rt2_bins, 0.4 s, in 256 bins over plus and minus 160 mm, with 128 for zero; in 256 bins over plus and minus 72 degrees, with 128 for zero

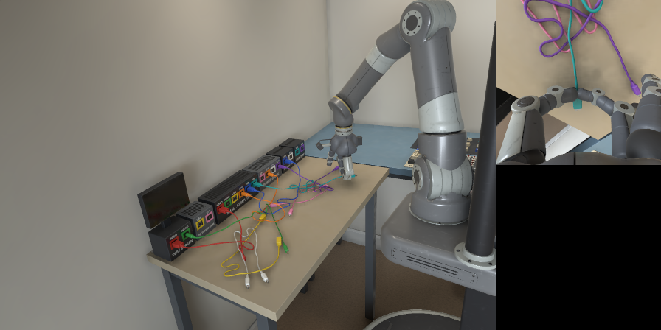R 431 -188 29, 2 -2 -100, 66 -75 3, 0, tips 0 -13 159, 30 114 166, 0 6 161, -30 114 166. Base. Camera -143 940 653, 63 -67 -40, -76 -64 -13

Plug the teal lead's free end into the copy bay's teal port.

0 128 128 130 128 128 128 254 128 128 128 128 120 133 128 128 128 128 120 133 128 128 128
